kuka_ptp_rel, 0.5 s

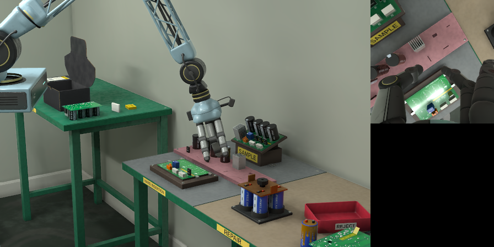R joints -3 46 -9 107 10 9 86, 781 -67 98, 31 -10 -95, -15 -99 5, 44, tips 0 -35 176, 30 120 161, 0 33 178, -30 125 157. Torso joints 592. Base. Camera 537 -2034 748, 6 96 -27, 100 -7 0

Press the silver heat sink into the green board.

PTP_REL {A1 17.84, A2 3.27, A3 19.94, A4 -2.02, A5 -11.14, A6 -6.52, A7 -17.30}
GRIP(44.9)
SET_index({index_x 0.0, index_y -2.7, index_z 2.4})
